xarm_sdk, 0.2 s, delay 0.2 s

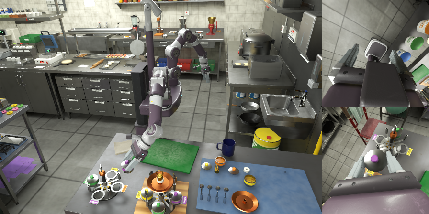R 0 -732 232, -58 -39 -71, -55 83 0, 61. L 318 387 234, 19 -11 -98, 32 -93 16, 94. Base. Camera 404 -1511 1041, -23 84 -50, 97 24 -5
right.set_servo_cartesian([0.4, -732.4, 231.9, -179.8, -44.5, -146.6])
right.set_gripper_position(549)
left.set_servo_cartesian([317.7, 386.7, 233.8, 170.5, -7.9, 20.5])
left.set_gripper_position(850)
base.move(0.0, 0.0, 0.0)

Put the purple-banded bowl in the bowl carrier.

right.set_servo_cartesian([-83.8, -769.6, 187.7, -179.5, -44.8, -156.8])
right.set_gripper_position(459)
left.set_servo_cartesian([317.5, 386.7, 233.8, 170.6, -8.0, 20.5])
base.move(0.2, -0.1, 0.0)
